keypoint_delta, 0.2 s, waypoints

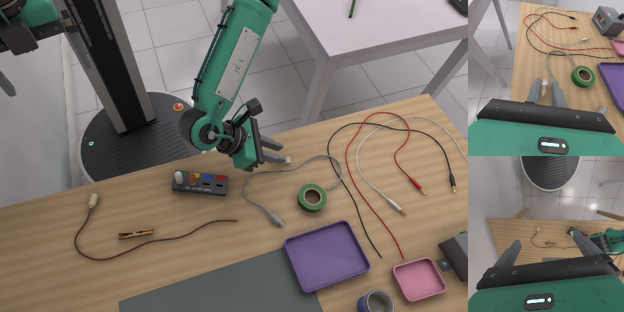R -292 383 370, 0 100 0, 87 0 49, 110. L 107 640 376, 80 59 9, 11 0 -99, 24. Camera 684, 1 87 50, 100 -1 0

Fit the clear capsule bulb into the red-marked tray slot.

R500500500 L499526500500501499501501499
